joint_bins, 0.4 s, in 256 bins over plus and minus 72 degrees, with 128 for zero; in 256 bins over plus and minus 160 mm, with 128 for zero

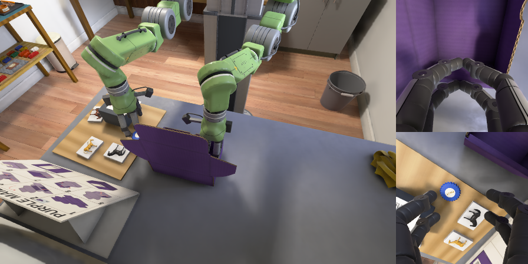R joints 0 3 79 26 53 -138 23, 561 -195 122, 0 0 -100, 87 50 0, 69, tips 18 -43 147, 18 42 147, -18 42 146, -18 -43 147. L joints -14 1 70 37 39 -123 59, 580 84 92, 16 2 -99, -99 -4 -16, 0, tips 18 7 147, 18 -6 147, -18 -9 145, -18 3 144. Torso joints 663. Base. Camera 896 162 645, -55 -21 -81, -30 95 -4

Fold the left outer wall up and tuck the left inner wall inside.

138 121 132 133 131 125 97 186 128 118 128 128 139 128 128 138 128 128 118 128 128 127 132 131 134 119 132 0 128 130 128 128 127 128 128 127 128 128 130 128 128 128 128 128
